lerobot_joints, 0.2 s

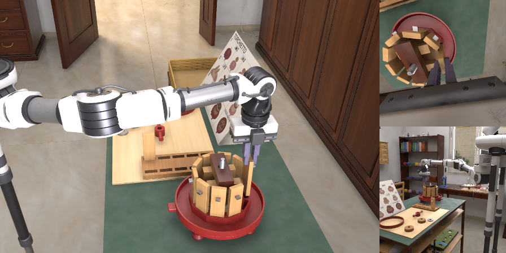R joints 36 104 -98 58 106 -91 105, 892 -85 199, 1 -1 -100, 99 11 1, 11. Torso joints 642. Base. Camera 679 -900 858, 5 83 -56, 100 -5 2
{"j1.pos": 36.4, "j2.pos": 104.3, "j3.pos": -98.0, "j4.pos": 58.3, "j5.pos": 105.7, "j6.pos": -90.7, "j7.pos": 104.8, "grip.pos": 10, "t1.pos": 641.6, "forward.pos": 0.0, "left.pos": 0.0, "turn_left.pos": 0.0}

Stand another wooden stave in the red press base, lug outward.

{"j1.pos": 36.7, "j2.pos": 103.5, "j3.pos": -98.1, "j4.pos": 59.0, "j5.pos": 105.1, "j6.pos": -90.0, "j7.pos": 105.2, "grip.pos": 0, "t1.pos": 641.6, "forward.pos": 0.0, "left.pos": 0.0, "turn_left.pos": 0.0}
